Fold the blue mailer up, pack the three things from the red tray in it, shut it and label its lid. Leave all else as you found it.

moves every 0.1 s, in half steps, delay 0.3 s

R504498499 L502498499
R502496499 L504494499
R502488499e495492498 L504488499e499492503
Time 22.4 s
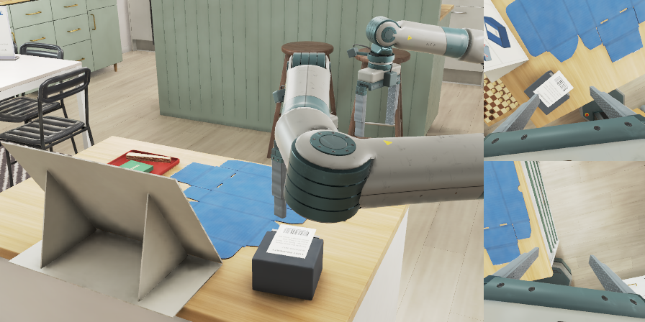C524 R587639615500600500575500567128e671586622 L527634499500600500575500567128e526578415

R502478499e495480498 L504476500e499478503
R504464499e497468499 L503464501e498466505
R504452500e497456499 L503452501e498454505
R504440500e497444499 L502442499e498444505
R503432501e495436498 L502430499e498436505
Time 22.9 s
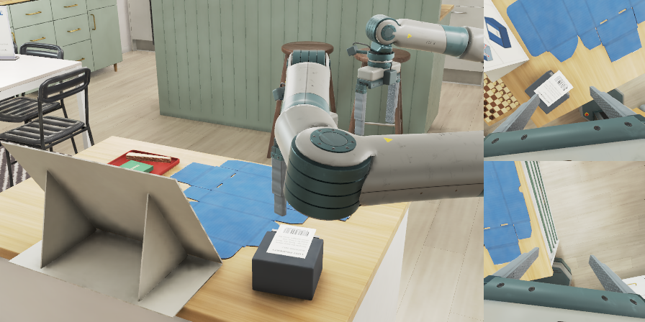C524 R587636615500600500574500567128e670584622 L527631499500600500575500567128e526576414

R502422499e495430498 L504420499e498432505
R502422499e495430498 L504420499e498432507
R504426499e495434498 L504426500e498434507
R504434499e495440498 L503434501e498440507
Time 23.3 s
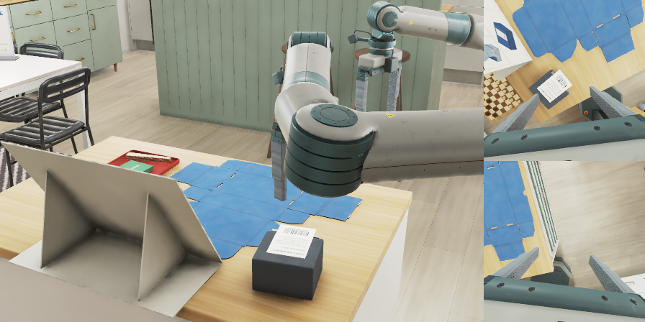C524 R587626615500600500575500567128e670574622 L527622499500600500575500566128e526567415

R504444499e497448497 L503444501e498448505
R503444501e497446497 L502444499e498446505
R503442501e497444497 L504442499e498444505
R503438501e497440497 L504438499e499440503
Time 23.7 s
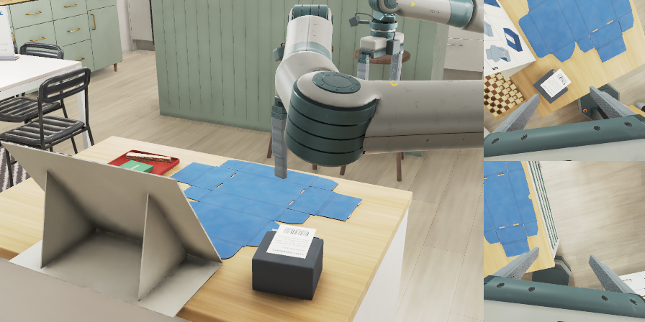C524 R587616615500600500575500567128e670566622 L527612499500600500575500567128e526559415

R504440499e497444497 L504438499e498442505
R504440499e497442497 L504438500e498440505
R504438499e497442497 L503438501e498440505
R504436499e495438498 L503436501e498438505
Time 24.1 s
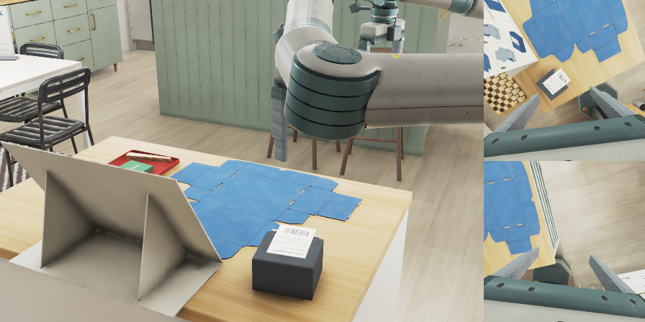C524 R587606615500600500575500567128e670555622 L527602499500600500575500566128e526548415

R504434500e495438498 L502434499e498436505
R504434500e495438498 L504432499e498436505
R504434500e495438498 L504434499e498436505
R504436499e495438498 L504434500e498438505
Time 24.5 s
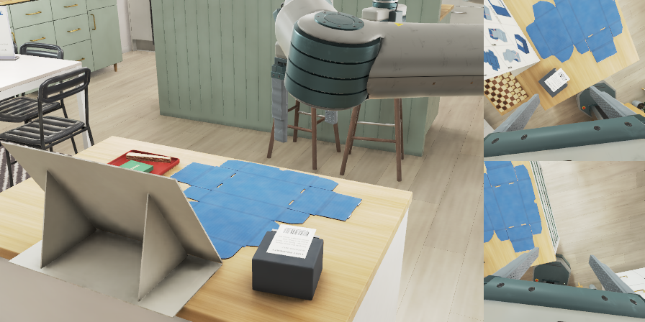C524 R587597615500600500575500567128e670545622 L527592499500600500575500566128e526538415

R502436499e495438498 L504436500e498438505
R502436499e495438498 L504436500e498438505
R502442499e495442498 L504442499e499440503
R504450499e497448499 L502450499e499442503
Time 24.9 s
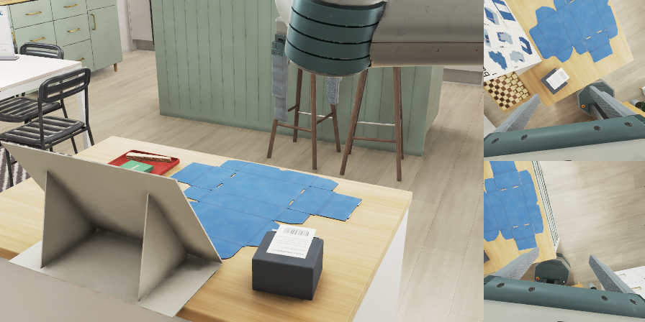C524 R587588615500600500575500567128e671538622 L527584499500600500575500567128e526531415

R504462499e497462499 L502462499e498456507
R504474500e497474499 L503472501
hold
L504492500
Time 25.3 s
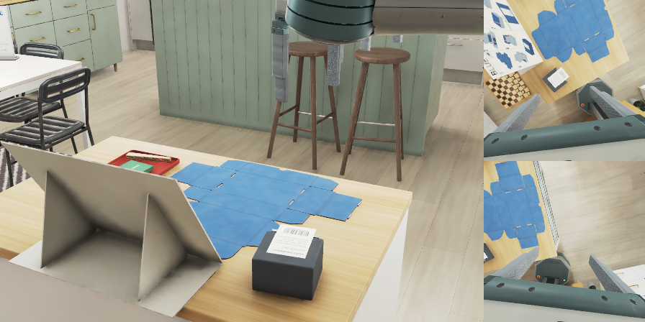C524 R587580615500600500575500567128e670528622 L527575499500600500575500566128e526521414

hold
hold
L504496499
hold
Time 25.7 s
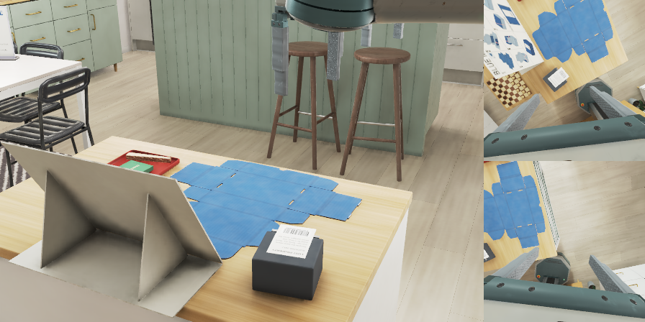C524 R587578615500600500575500567128e671525622 L527573499500600500575500567128e526518415

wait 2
B500499501
B500498502
R504498499 B500497504
B499496505
B499495506
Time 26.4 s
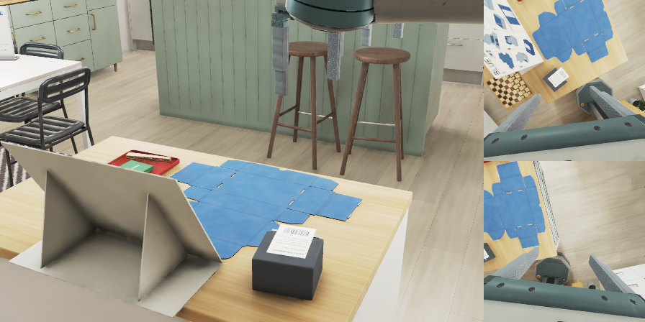C524 R587577615500600500574500567128e671525622 L527573499500600500575500567128e526517414

B499494507
B500493509
B499492510
B499492511
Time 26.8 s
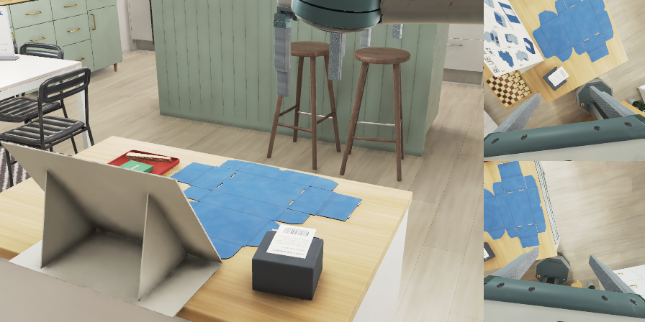C524 R586577615500600500573500568128e670525623 L528573497500600500574500568128e529517413

B499491511
B500491512
B499490513
B499489513
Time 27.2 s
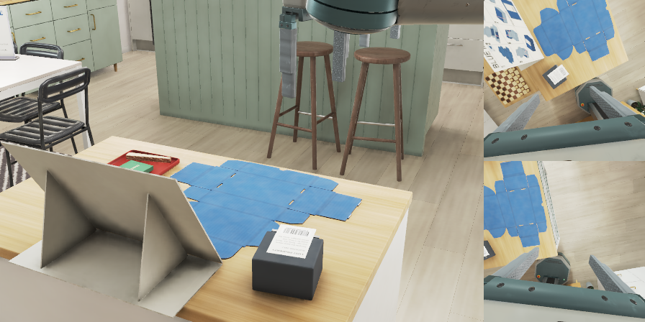C524 R585578614500600500571500570128e668525625 L530573495500600500572500570128e533517410

B499489514
B499489514
B499489514
B499488514
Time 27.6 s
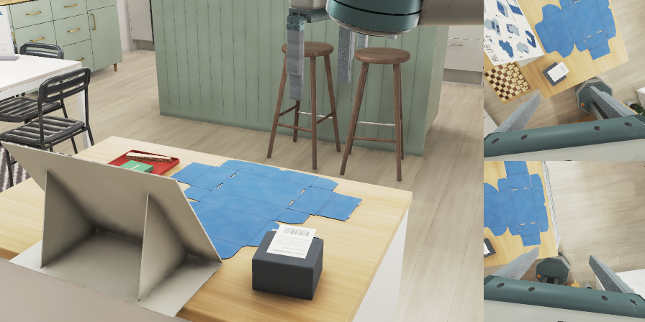C524 R583577613500600500569500572128e666525626 L532573492500600500569500572128e538517408

B499489515
B499489514
B499489514
B499489513
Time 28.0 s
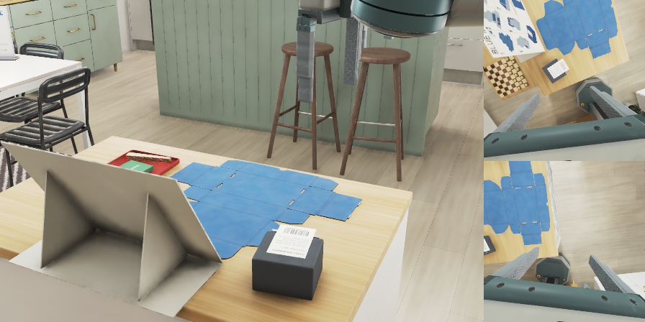C524 R581577611500600500566500575128e663525629 L536573488500600500566500575128e546517404

B499490513
B499491512
B499491512
B499491510
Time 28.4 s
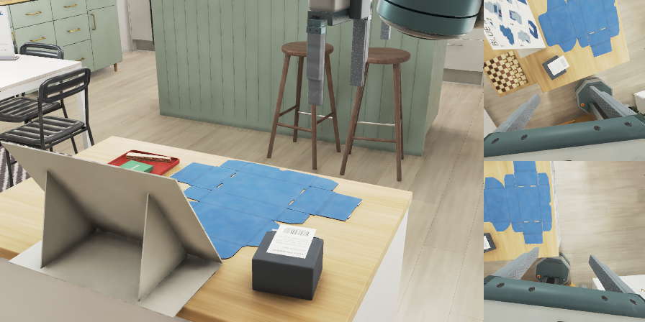C524 R579577609500600500563500578128e660525630 L539573485500600500563500578128e552517401

B499492509
B499493509
B499494508
B500495506
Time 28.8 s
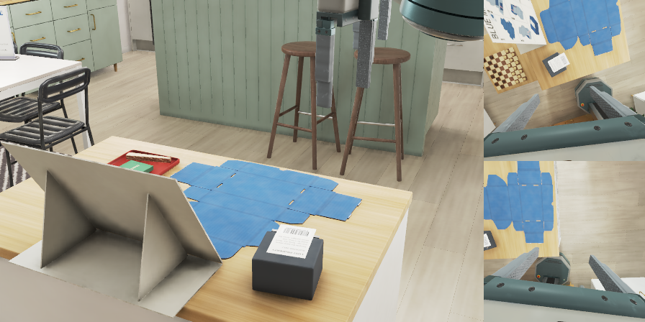C524 R578577608500600500560500580128e659525631 L541573483500600500561500579128e556517400

B500496505
B500497504
hold
B500499501
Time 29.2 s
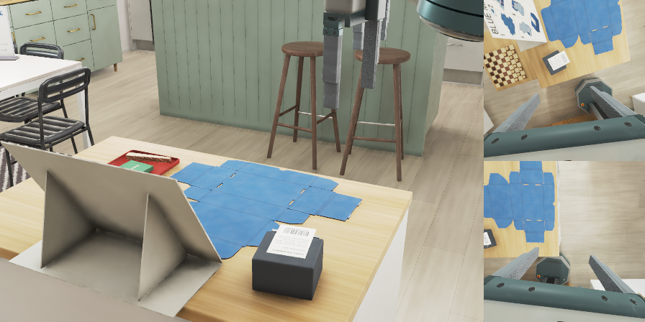C524 R577577607500600500559500581128e657525632 L543573481500600500559500581128e560517398

hold
hold
hold
hold
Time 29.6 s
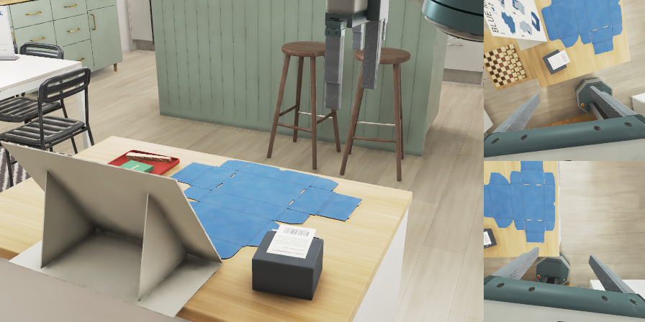C524 R577577607500600500558500581128e657525633 L544573481500600500558500581128e561517398

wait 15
B500497503
B499495506
B499496506
hold
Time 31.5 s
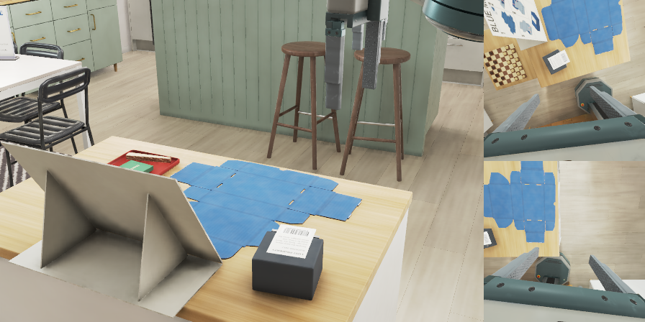C524 R576577607500600500558500582128e657525633 L544573481500600500558500581128e561517398

hold
hold
hold
hold
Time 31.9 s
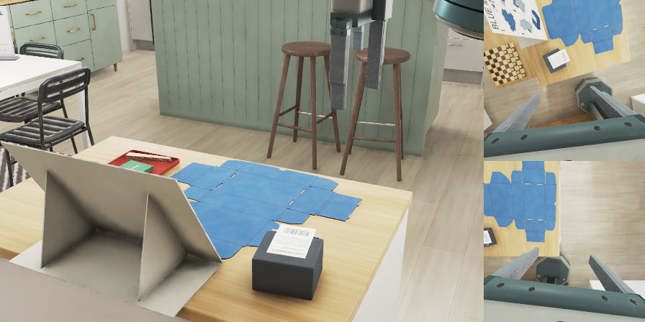C524 R577577607500600500557500582128e656525633 L545573480500600500557500582128e563517397

hold
hold
hold
hold
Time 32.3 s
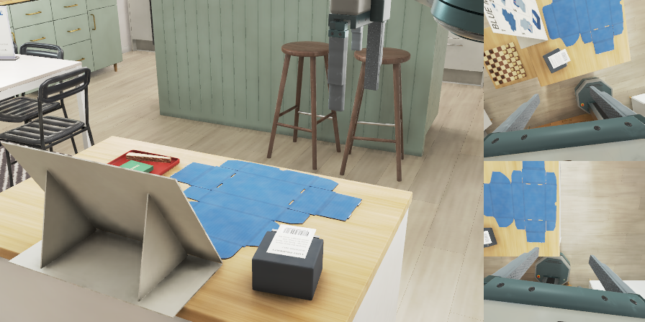C524 R576577606500600500557500582128e656525633 L545573480500600500557500582128e563517397

hold
hold
hold
hold
hold
